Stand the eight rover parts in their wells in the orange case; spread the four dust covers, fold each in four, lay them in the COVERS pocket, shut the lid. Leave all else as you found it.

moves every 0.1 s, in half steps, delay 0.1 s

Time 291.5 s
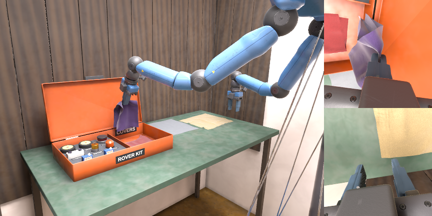C514 R622603643499600500437500578050e664555575 L448570549471588536445453569003e537533498

hold
hold
hold
hold
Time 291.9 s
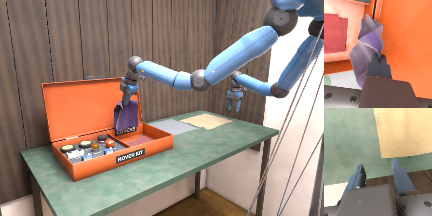C514 R622603643499600500437500578050e664555575 L447570549471588536445453569003e537533498

hold
hold
hold
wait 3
L500514500
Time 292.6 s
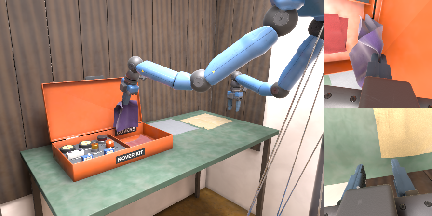C514 R622603643499600500437500578050e664555575 L447570549471588536445453569003e537533498

L499530503503500501500
L499544503504500502500
L500550500505500504500
L500554500505500504500
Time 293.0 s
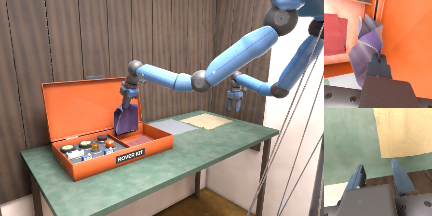C514 R622603643499600500437500578050e664555575 L447576550470588538445452568003e538534498

L502552499505500504500
L512542488505500504500
L522530475
L529520463
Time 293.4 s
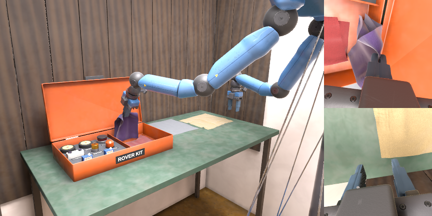C514 R622603643500600500437500578050e664555575 L448587549468585541446448566003e542538495

L533512458
L535512457
L536518459
L531522460
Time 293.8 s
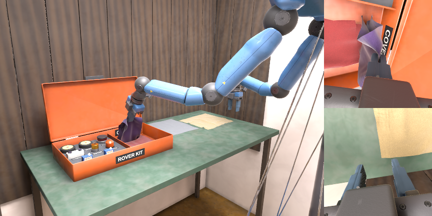C514 R622603643499600500437500578050e664555575 L455591540467585541447447566003e550547490

L530524461499500498500
L531526462
L531530462499500498500
L528534466496500498500
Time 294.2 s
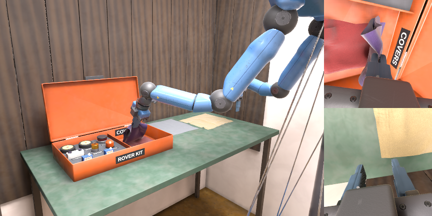C514 R622603643499600500437500578050e664555575 L462596532467585541446448566003e558553485

L526538470
L523542472499500498500
L521544473498500497500
L519542477496500498500
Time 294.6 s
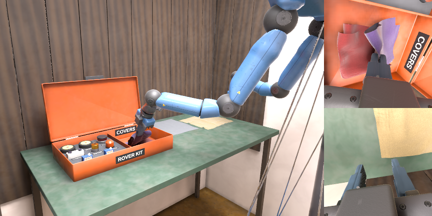C514 R622603643499600500437500578050e664555575 L468604524469586539446450567003e564557481

L515538482496500498500
L510530489496500498500
L506520491
L504510495499500498500
